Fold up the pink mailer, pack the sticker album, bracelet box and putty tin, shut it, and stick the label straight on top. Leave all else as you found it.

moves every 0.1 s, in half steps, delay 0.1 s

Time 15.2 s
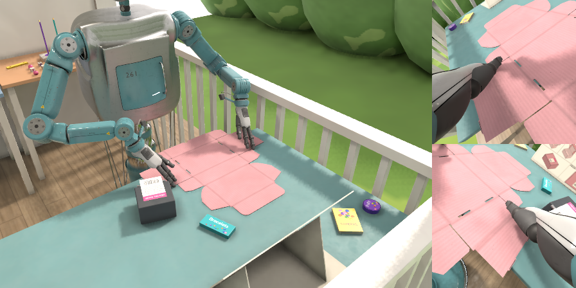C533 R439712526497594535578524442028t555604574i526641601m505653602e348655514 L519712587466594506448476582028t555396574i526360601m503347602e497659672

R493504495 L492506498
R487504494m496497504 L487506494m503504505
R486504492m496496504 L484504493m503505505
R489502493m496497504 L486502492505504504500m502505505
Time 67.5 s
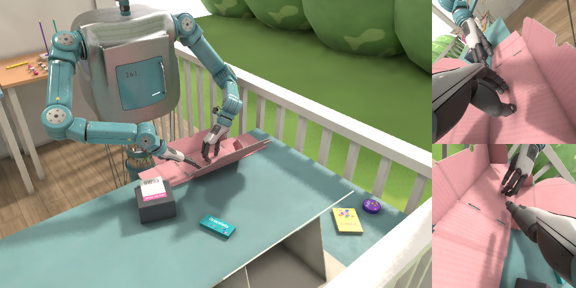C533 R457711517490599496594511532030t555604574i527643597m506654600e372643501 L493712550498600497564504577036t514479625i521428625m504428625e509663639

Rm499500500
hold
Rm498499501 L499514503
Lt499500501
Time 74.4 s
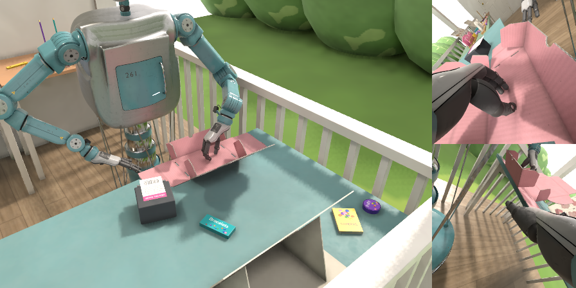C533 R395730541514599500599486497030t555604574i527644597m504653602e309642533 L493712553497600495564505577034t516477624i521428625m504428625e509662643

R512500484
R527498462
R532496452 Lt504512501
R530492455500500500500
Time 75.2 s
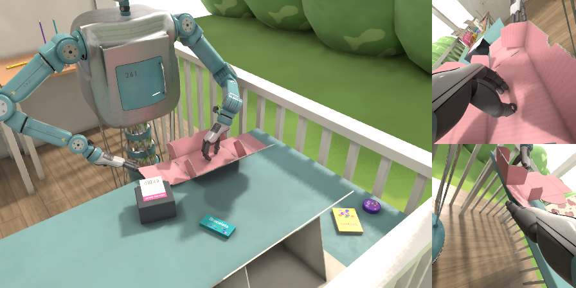C533 R402724531514599499599486498030t555604574i527644597m504653602e314639524 L493712553497600496564505577035t516478624i521428625m504428625e509662643

R512444500500492500500
R517438502502488499500m500501499
R527436499500482500500
R537434497500478500500 Lt501512501
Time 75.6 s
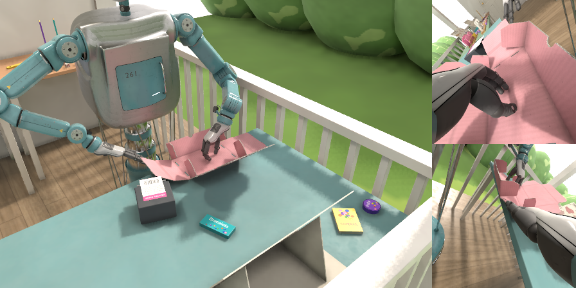C533 R405711531514599501599486505030t555604574i527644597m504653603e313631518 L493712553497600496564505577036t516479624i521428625m504428625e509662643

R551438492500476500500m500501498
R561446486502472499500i499498502
R576454484502472499500i498497502e565498449
R587462487502476499500i498499501e580508450 Le490506506
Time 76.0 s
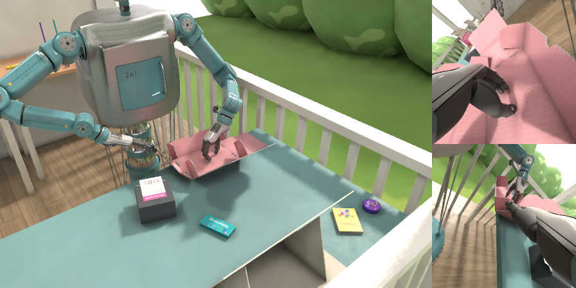C533 R416699529513599503596486524028t555604574i528642598m504651604e320627509 L493712553498600496564505577037t515480624i521428625m504428625e509662643

R588474496501482497500i499502497m501502498
R582486502502488496500 Lt502509501
R573500507503492494500i500501498m500502498
R563512510504496491500 Lt502508502
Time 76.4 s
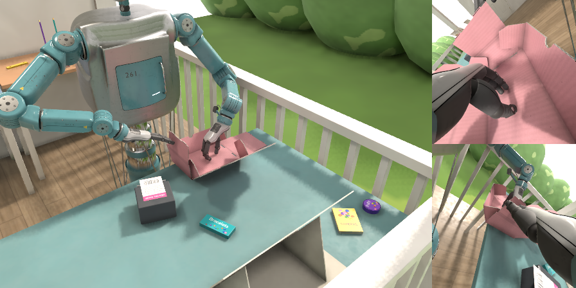C533 R434694529515599506592484536029t555604574i526643597m505653602e336630501 L493712553498600496564505577038t515481624i521428625m504428625e508663643

R553522516502500492500
R544528521 Lt502507501
R521520509501500495500 Lt502507501
R493504488503496494500
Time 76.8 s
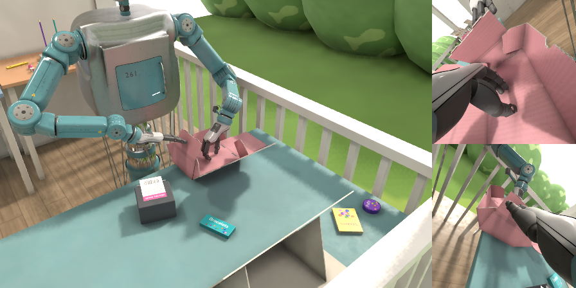C533 R444698533520598508591479536030t555604574i526643596m505655600e346638501 L493711553498600496564505577037t515480625i521428625m504428625e508663643

R467486466502496492500 Lt502507501
R453474453502496492500m500499502
R451460454
R457450460499500503500 Lt502506500
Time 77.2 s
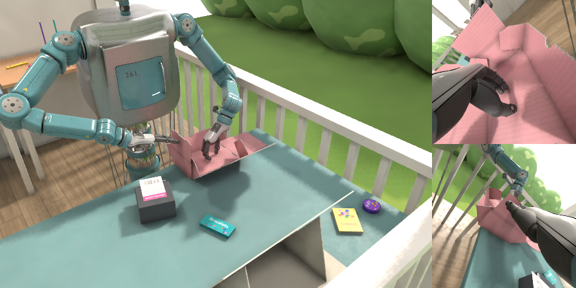C533 R437694525525596510588473538030t555604574i526643596m504655601e340631500 L493711553498600496564505577037t515480625i521428625m504428625e508663643

R475436480499502510500
R496424500496502516500
R505428509494504517500m500501498e512464484
R508442509494504513500
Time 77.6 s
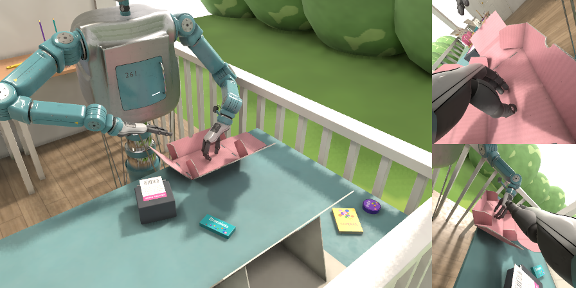C533 R432680522518598507590480538030t555604574i526643596m504654602e333622499 L493712554498600496564505577037t515480624i521428625m504428625e508663643

R506466506496504509500m500500499 Lt502506501
R504486502m500499501
Lt502505501
hold
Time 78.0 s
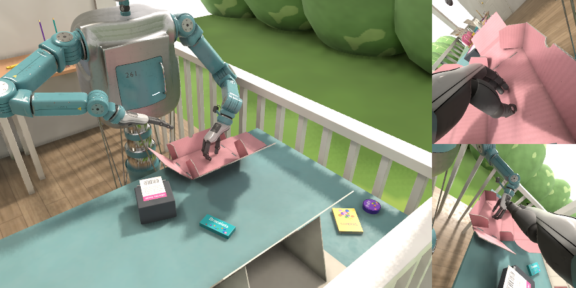C533 R433674523513599505592486536030t555604574i526643596m504654601e336618497 L493712554498600496564505577037t515480624i521428625m504428625e508663643

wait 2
Lt502505501
R501502502 Lt502504501
hold
R503500501
hold
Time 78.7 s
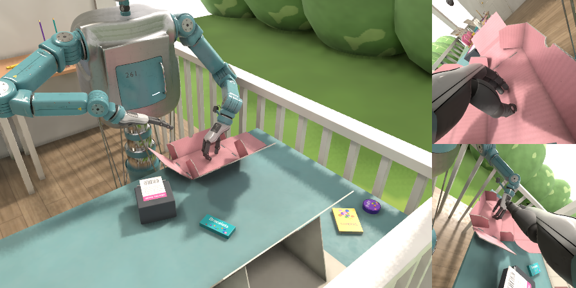C533 R433674523513599505592486536029t555604574i526643596m504653602e336618497 L493712554498600496564504577036t515479624i521428625m504428625e508663643

hold
Rt501500500i500500501
Rt514488507i499494508m500496504
Rt523462524i497483517m500484514
Rt509432540i496474521m500472519 Lt502504501
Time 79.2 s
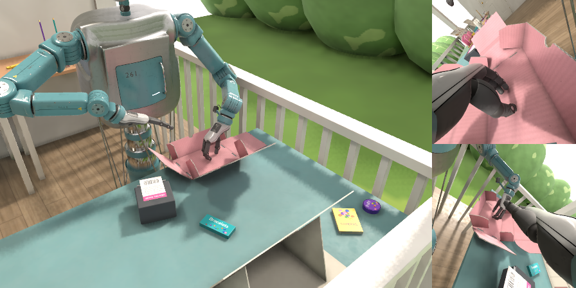C533 R433674523513599505592486536033t563598578i526640601m504651604e336618497 L493712554498600496564504577036t515479624i521428625m504428625e508663643

Rt471412544i496474518m500462518
Rt441419527i497478512
Rt449449509m500482504
Rt471474498
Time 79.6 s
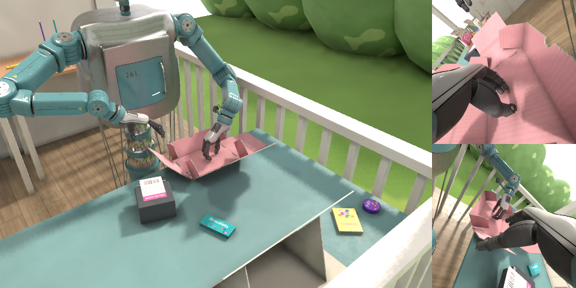C533 R433674523513599505592486536092t534504626i521610623m505612625e336618497 L493712554498600496564504577036t515479624i521428625m504428625e508663643

Rt489490497i500498501 Lt501503500
R506502503t495503500i500496501m500495500 Lt501501500
R527502510t498512501i500491501m500490500 Lt501493499i500504500m500502500
R548502519499502503500t499514501i500488501m500488500 Lt502483497i499511498m500505499
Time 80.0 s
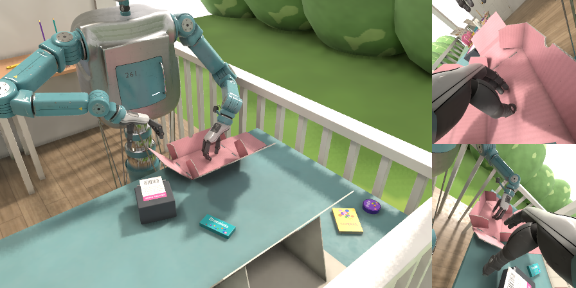C533 R434674524513599505592486536096t515491624i521603625m505604625e336618497 L493712554498600496564504577036t515479624i521428625m504428625e508663643

R571502528499504505500i500488500m500488500 Lt503473492i499517495m500509497
R586502534499504505500i500488500m499488500 Lt503473492i499515495m500509497
R589502534498504504500i500488500m499488500 Lt500510502i501491502m500497501
R587502535498504504500t500501498i500488500m500488500e606516497 Lt498521506m500493503
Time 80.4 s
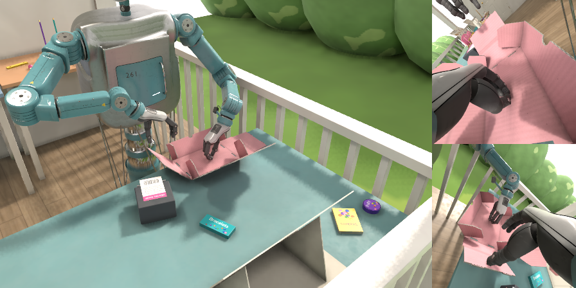C533 R449674530509600504594490534068t515504626i521587625m504589625e353623493 L493713554497600496564505577000t517455618i520444621m504437622e508663643

R585502536498506504500t500507499i500488500m500488500 Li501485504m500491504
R581508532498504504500t500510500i500488500m500488500 Lt498517504i501490502m500494502
R569520528499504503500t500511500i500490500m500488500 Lt498517504i500494502m500495502
R554534522t500511500i500495500m500495500 L504504507t498519503i500496501
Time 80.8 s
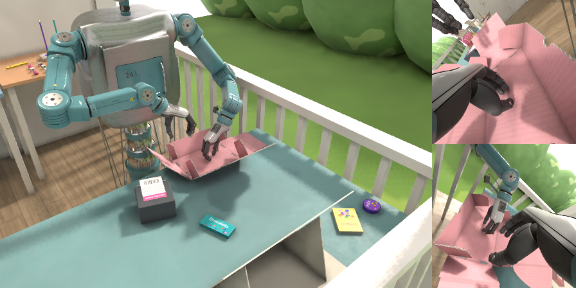C533 R467676537506600502595494531046t515511624i521572626m504573626e375627494 L493712554497600495564506577024t516467622i521428625m504429625e508663643

R540552514498502501500t500511500i500497500m500496500 L510482510t498520503i500502500m500498501
R528564509t500504500 L517456509t498518502m500502499
R517572506t501510498i500491498m500494498 L521430500500498500500t500502501m500503499
R509576504t500502500i500499500m500499500 L524418493500496500500t501493500i500502500m500503499
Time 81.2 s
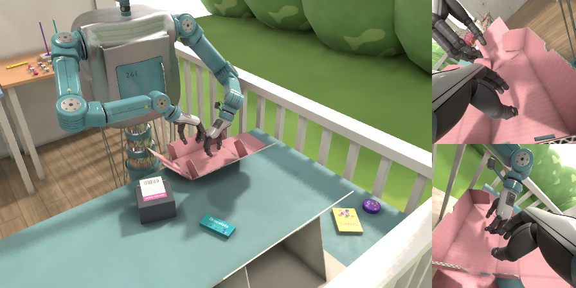C533 R475687540505600501595495530031t515522624i521567625m504568626e385633499 L495706555497600496564505577044t514487625i521428626m504427626e510661644

R508576502t500506499i500497499m500498499e507532521 L530414488501496502500t501490499
R509572504t501516496i500492498m500496499e509528520 L541422483506500506500
R508562502t500501500i500503500m500502500 L560450484513514511500
R505550501m500503501 L573476483519526517500
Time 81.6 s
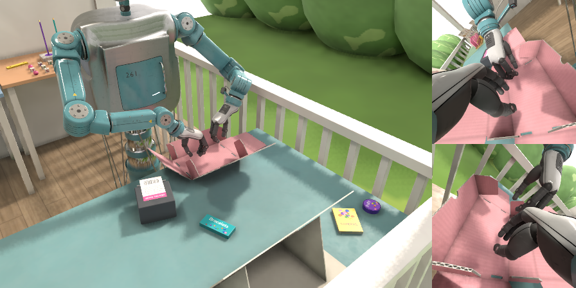C533 R477703541505600501595495530013t516534622i521560624m504563624e387640503 L503689552494600499563504577033t515478625i521430626m504429626e516656640

R503536501 L578492483522532522500
R501526502i500503501 L575502482522532522500
R500522500 L564508487518528520500
R500520500 L552516491516524516500
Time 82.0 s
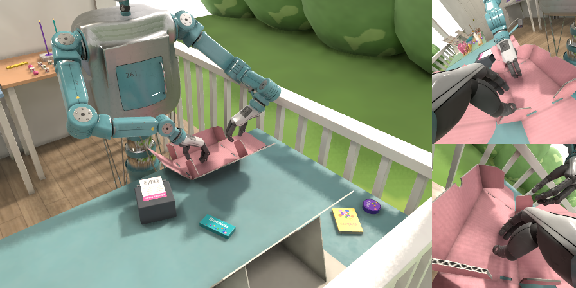C533 R477711541505600501595495530025t515527624i521568625m504567625e388644506 L519687550480597516579505561033t515477624i521430626m504429625e522648621

R501516502 L535528501513518511500
R500512500 L510548510509510504500
Rt500501501 L493564516
L487564517
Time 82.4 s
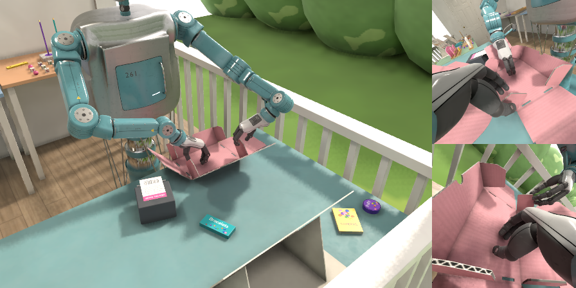C533 R478712541505600501595495530027t515526624i521568626m504567625e388645507 L524695551476593526585507553032t515477624i521430626m504429625e521642606

L487552514499500498500
L492538509
L496524505
hold
